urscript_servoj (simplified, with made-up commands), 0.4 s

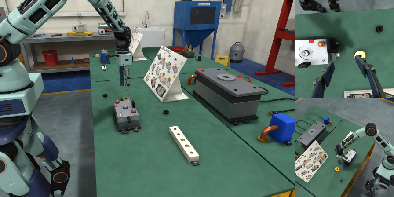R joints 0 46 35 97 -33 48 36, 501 214 138, -1 0 -100, -22 97 0, 68. Torso joints 428. Base. Camera 361 -831 552, 23 87 -43, 97 -25 0
servoj([0.0075, 0.8024, 0.6038, 1.6978, -0.5807, 0.8396, 0.6306])
rq_move(129)
set_torso([0.428])
set_base([0.000, 0.000, 0.0000])

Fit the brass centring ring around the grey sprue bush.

servoj([-0.1637, 0.9735, 0.5517, 1.5222, -0.6244, 0.8359, 0.6668])
